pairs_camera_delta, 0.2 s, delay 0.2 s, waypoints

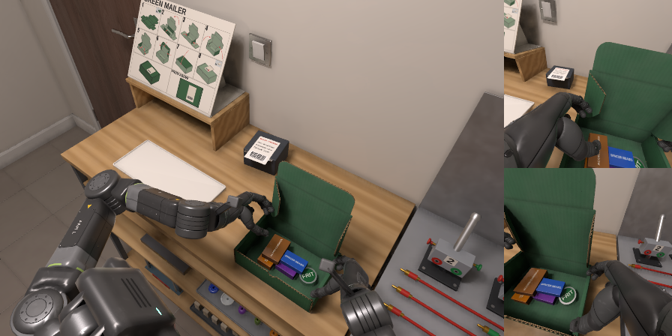R 181 265 831, -41 36 84, 66 -51 54, 87, tips 16 -5 124, 24 98 125, 6 97 125, -10 40 66, -21 39 60. L 36 135 889, 70 56 45, -15 72 -67, 53, tips 15 -13 124, 25 -81 125, 6 -80 125, -10 -40 66, -21 -39 59. Base. Camera 1686, 0 -69 -73

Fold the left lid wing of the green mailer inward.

R: position x=+1 y=+14 z=+13 rotation rx=-0.6 ry=+0.4 rz=-0.9 grip=-15 thumb thumb_x=-20 thumb_y=+17 thumb_z=-1 index index_x=-1 index_y=-4 index_z=+1 middle middle_x=+0 middle_y=+0 middle_z=+0 ring ring_x=+0 ring_y=+0 ring_z=+0 little little_x=+1 little_y=+0 little_z=+0 | L: position x=-43 y=-12 z=+16 rotation rx=-0.4 ry=+7.8 rz=+8.5 grip=-1 thumb thumb_x=+0 thumb_y=+1 thumb_z=+0 index index_x=-1 index_y=+0 index_z=+0 middle middle_x=+0 middle_y=+0 middle_z=+0 ring ring_x=+0 ring_y=+0 ring_z=-1 little little_x=+0 little_y=+0 little_z=+0 | base forward=+0 left=+0 turn_left=+0.0
